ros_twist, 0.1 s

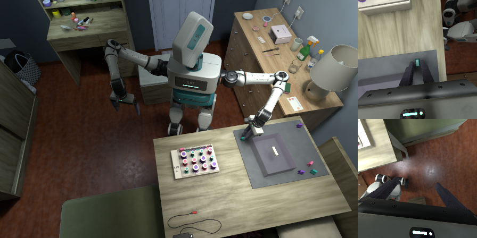R 381 -355 252, 0 0 -100, 0 -100 0, 128. L 304 415 78, 7 -18 -98, -92 -40 0, 24. Base. Camera 1007 124 1375, -49 -12 -86, -22 98 -1

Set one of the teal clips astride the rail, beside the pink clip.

right_twist: {linear: {x: 0.000, y: 0.000, z: 0.000}, angular: {x: 0.00, y: 0.00, z: 0.00}}
right_gripper: {position: 0.128}
left_twist: {linear: {x: 0.007, y: -0.001, z: -0.056}, angular: {x: 0.00, y: 0.00, z: -0.13}}
left_gripper: {position: 0.024}
cmd_vel: {linear: {x: 0.000, y: 0.000}, angular: {z: 0.00}}
